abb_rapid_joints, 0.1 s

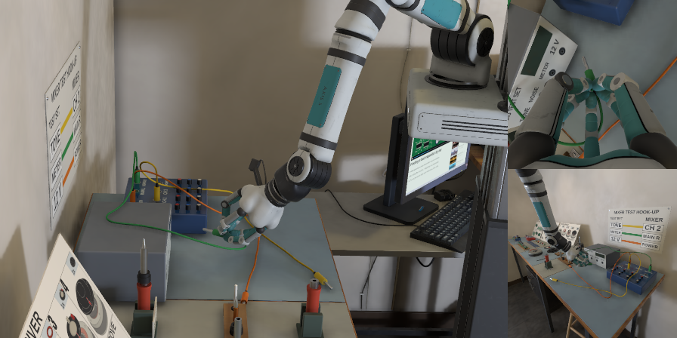R joints -54 57 101 -84 42 -32, 523 359 80, 66 -22 -72, -68 23 -70, 10, tips 0 -12 144, 11 -4 144, 9 9 145, -9 9 145, -11 -4 144. Torso joints 838. Camera 243 1944 853, 13 -92 -36, -99 -16 5
MoveAbsJ [-54.2,57.4,100.5,-83.6,41.8,-31.8], vmax, fine, tool0;
g_MoveTo 9.5;
Set_thumb [0.0,-12.4,144.5];
Set_index [11.2,-4.1,143.7];
Set_middle [9.4,9.4,144.9];
Set_ring [-8.9,8.9,145.3];
Set_little [-11.5,-4.4,143.6];
Set_torso [837.8];

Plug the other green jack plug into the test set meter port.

MoveAbsJ [-52.9,56.8,104.2,-100.7,37.8,-26.1], vmax, fine, tool0;
g_MoveTo 0.0;
Set_thumb [0.0,-11.4,144.0];
Set_index [9.7,-3.3,142.9];
Set_middle [5.2,7.2,142.6];
Set_ring [-4.0,6.1,142.9];
Set_little [-9.8,-3.5,142.6];
